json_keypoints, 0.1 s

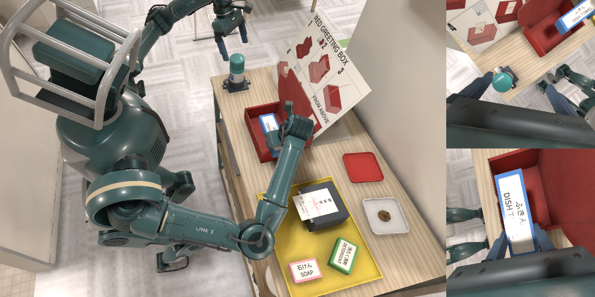R 505 -59 106, 0 41 -91, 100 -1 0, 51. L 459 289 227, 21 -26 -94, -77 -64 0, 110. Base. Camera 217 -519 878, 12 53 -84, 97 -25 -2
{"right": {"points": [504.7, -108.8, 215.0, 469.4, -58.8, 105.8, 540.5, -59.9, 105.5]}, "left": {"points": [433.5, 319.9, 340.4, 409.3, 247.1, 227.6, 509.1, 330.4, 227.3]}, "base": [0.0, 0.0, 0.000]}

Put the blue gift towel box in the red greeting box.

{"right": {"points": [504.6, -70.9, 203.5, 474.0, -20.1, 94.6, 536.6, -21.0, 94.6]}, "left": {"points": [433.3, 319.9, 340.1, 409.0, 247.0, 227.3, 508.9, 330.3, 227.0]}, "base": [-0.1, 0.1, 0.000]}
